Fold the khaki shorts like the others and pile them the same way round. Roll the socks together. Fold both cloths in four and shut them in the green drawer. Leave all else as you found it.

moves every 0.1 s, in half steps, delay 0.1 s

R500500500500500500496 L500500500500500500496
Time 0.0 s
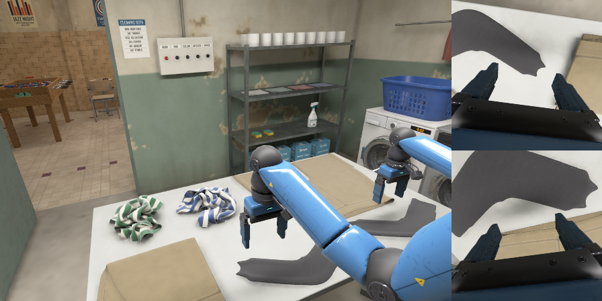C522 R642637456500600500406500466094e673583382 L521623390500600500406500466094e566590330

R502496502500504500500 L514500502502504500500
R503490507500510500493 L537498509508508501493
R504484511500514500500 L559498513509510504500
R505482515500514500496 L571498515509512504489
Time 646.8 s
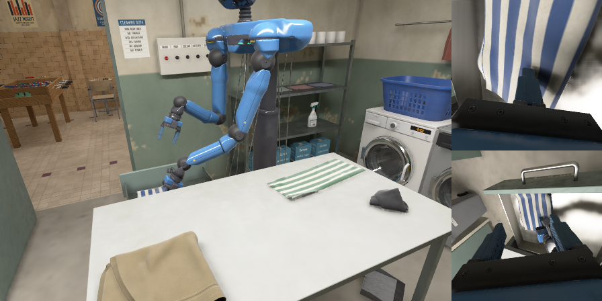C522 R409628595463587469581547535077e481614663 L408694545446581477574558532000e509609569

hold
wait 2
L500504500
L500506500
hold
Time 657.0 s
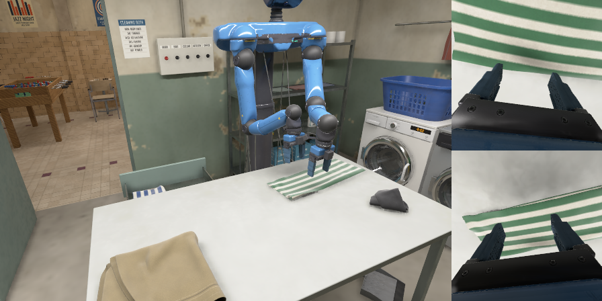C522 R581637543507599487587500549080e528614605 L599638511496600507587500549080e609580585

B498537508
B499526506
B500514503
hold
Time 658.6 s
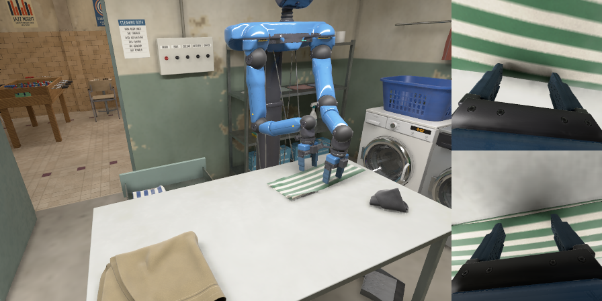C522 R598654551507599488585501553080e542614615 L617654520496600508585500553080e628582594

R498518500 L500518500
R500510500500500498500 L500508500
hold
hold
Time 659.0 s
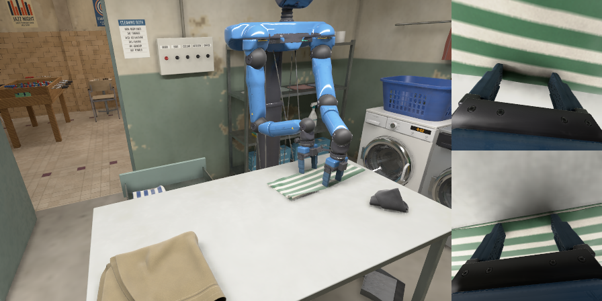C522 R598656551508599488585500553080e541614616 L617657520496600507585500553080e628580593

hold
hold
L500502500500498500492
hold
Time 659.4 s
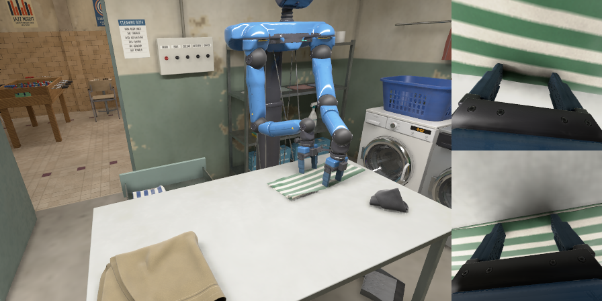C522 R598656551508599488585500553080e541614616 L617657520496600507585500553080e628581593

hold
hold
hold
hold
R498506500500500500492 L500502500500500500492
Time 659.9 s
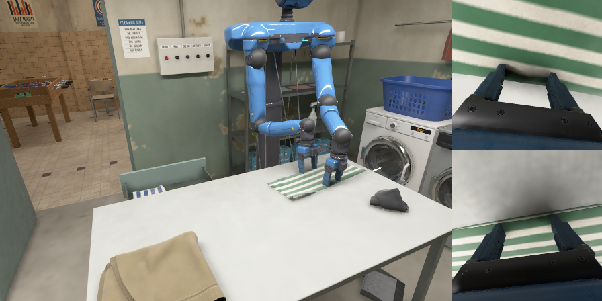C522 R598656551508599488585500553080e541614616 L617657520496600507584500554072e628581594

hold
hold
hold
hold
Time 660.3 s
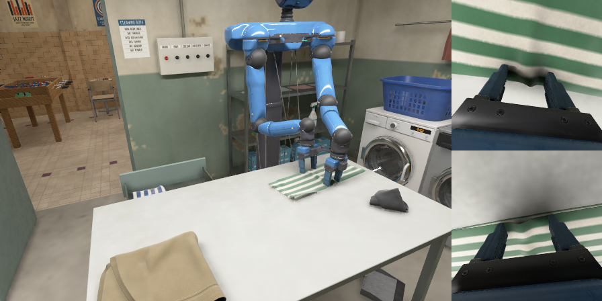C522 R598656551508599488585500553072e541614616 L617657520496600507584500554064e628581594

hold
R500506502502500502491 L500502500502500502492
hold
R498506500500500500500 L500502498500500500500
hold
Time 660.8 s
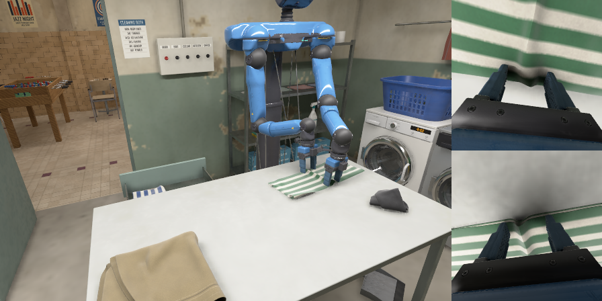C522 R598656551507599488585500553063e542614616 L617657520495600507584500554064e628581593

L500502500
hold
R498506500500500500492 L500502500500500500492
hold
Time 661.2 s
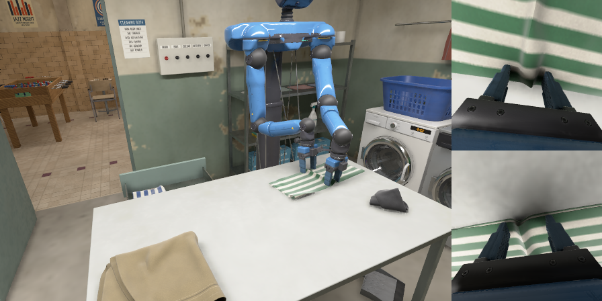C522 R598656551508599488585500553063e541614616 L617657520495600507584500554056e628581594

hold
hold
hold
hold
R498506500502500502492 L500502500502500500491
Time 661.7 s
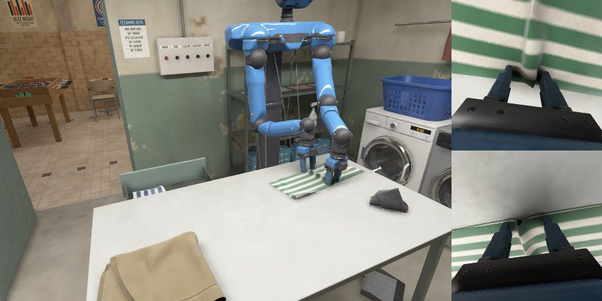C522 R598656551508599488585500553055e541614616 L617657520495600507584500554048e628581594

hold
R500506500500500500500
hold
hold
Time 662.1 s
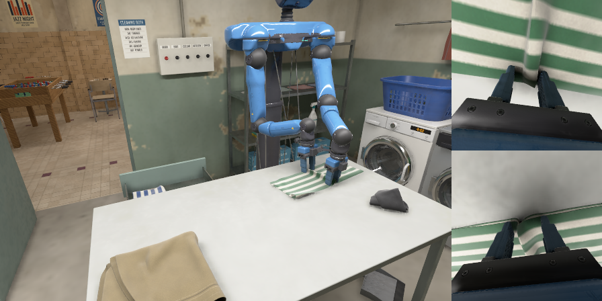C522 R598656551507599488585500553048e542614616 L617657520495600507584500554039e628580593

hold
R498506500500500500492 L500502498500500500492
hold
hold
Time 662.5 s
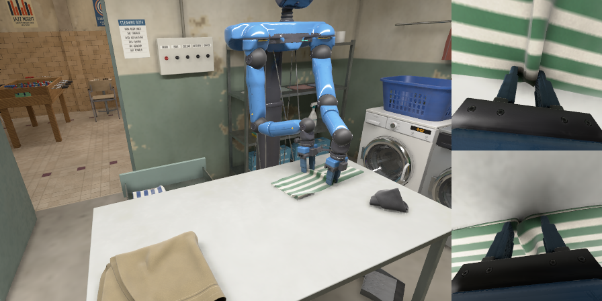C522 R598656551508599488584500554048e541614616 L617657520495600507584500554032e628580593

hold
hold
hold
R500506500502500502490 L500502500500500500492
R500506500502500502490
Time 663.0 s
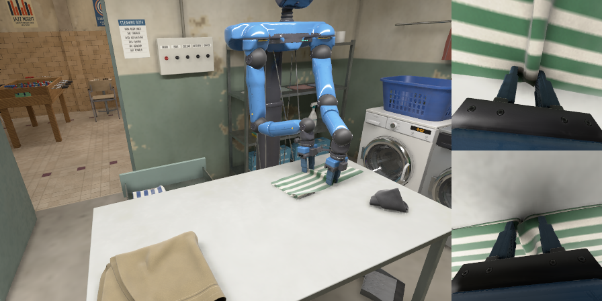C522 R598656551508599488584500554040e541614616 L617657520495600507584500554032e628580593

R498506500500500500500
hold
hold
hold
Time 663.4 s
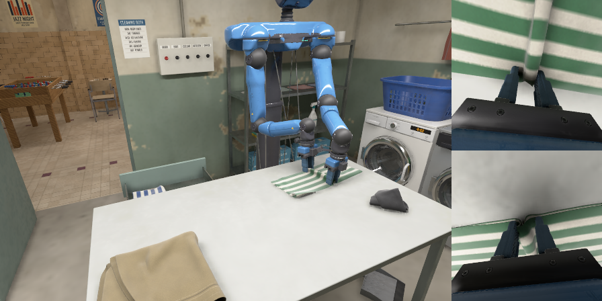C522 R598656551508599488584500554031e541614616 L617657520495600507584500554024e628581593

R498506500500500500493 L500504498500500500492
hold
hold
R500506500500500502504
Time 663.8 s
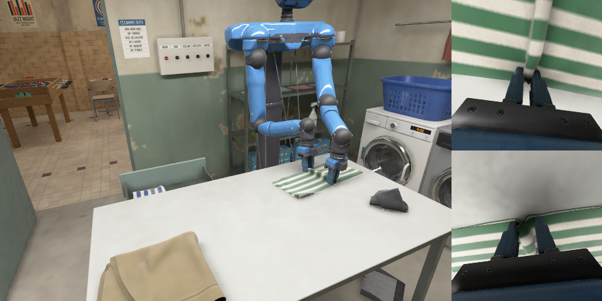C522 R598656551508599488584500554030e541614616 L617657520495600507584500554016e628580593

hold
hold
R498506500502500500491 L502502500500500500492
hold
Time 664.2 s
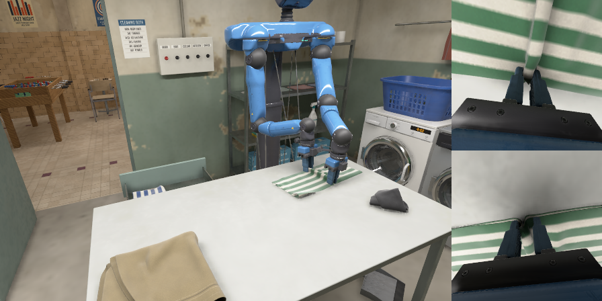C522 R598656551507599488584501554024e541614616 L617657520495600507584500554016e628580593

hold
hold
hold
hold
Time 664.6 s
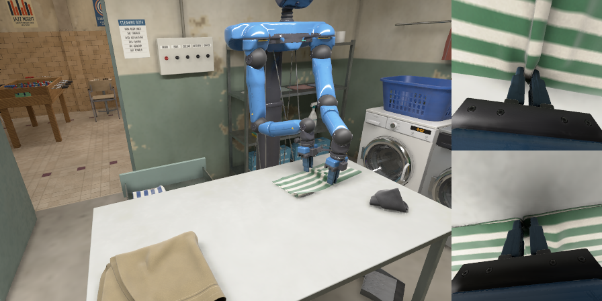C522 R598656551508599488584500554016e541614616 L617657520495600507584500554013e628581594

R498506502500502500493 L500502498500500500493
hold
L500502500500500500494
R500506500502500502493 L500502500500500500494
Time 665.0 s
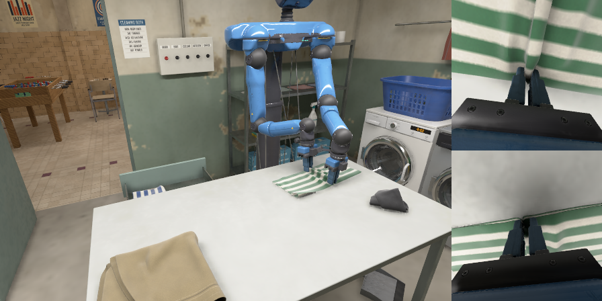C522 R598656551508599488585500553013e541614616 L617657520496600507584500554012e628581594

R500506500502500502493 L500502500500500500494
hold
hold
hold
R498506502500500500490
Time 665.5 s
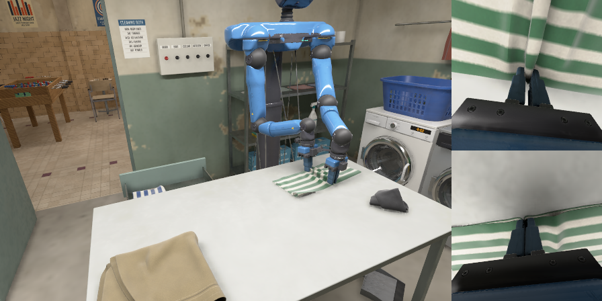C522 R598656551507599488585500553006e542614616 L617657520496600507584500554012e628581594

hold
hold
hold
hold
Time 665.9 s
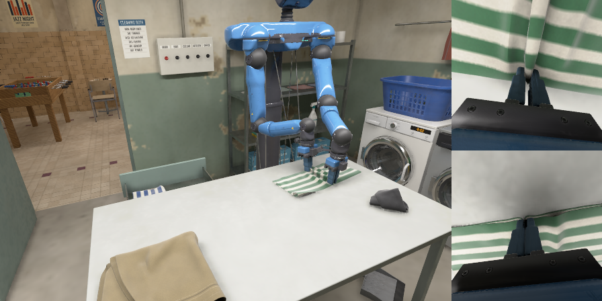C522 R598656551507599488585500553004e541614616 L617657520496600507584500554012e628581594

L500502498
hold
hold
hold
R500494502 L500490498
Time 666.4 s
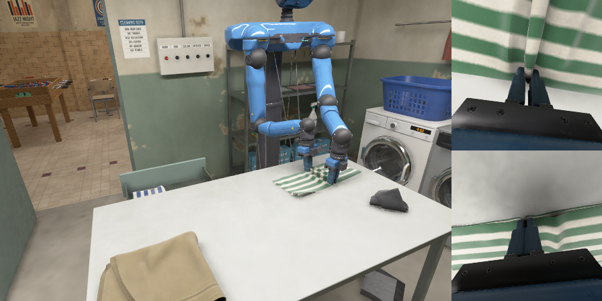C522 R598656551507599487585501553004e541614616 L617657520496600507584500554012e628581594

R500480502 L500478498
R500466500 L500466498
R500460500 L500458500
R500456500 L500454500
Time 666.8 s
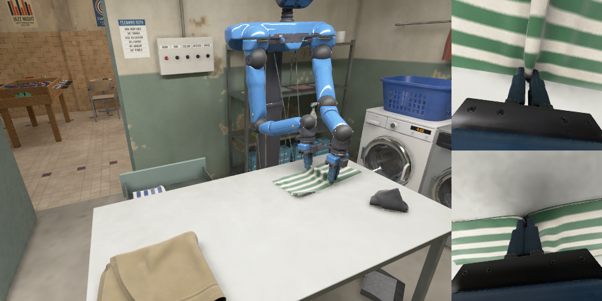C522 R598651551507599488585500553004e542614616 L617651520495600507584500554012e628582595

R500454502 L500454500
R500456500 L500458500
R500460500 L500462500
R500468500 L500468500
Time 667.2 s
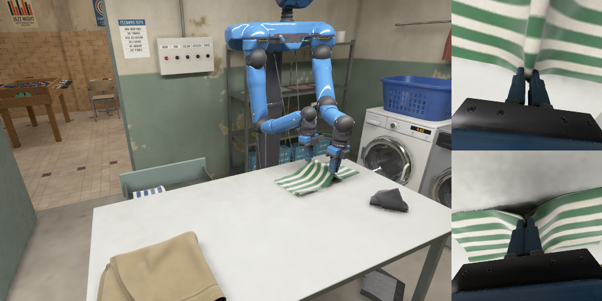C522 R598641551507599488585500553004e544614613 L617641520495600507584500554012e628583596

R500478500 L500476500
R500488502 L500486500
hold
hold
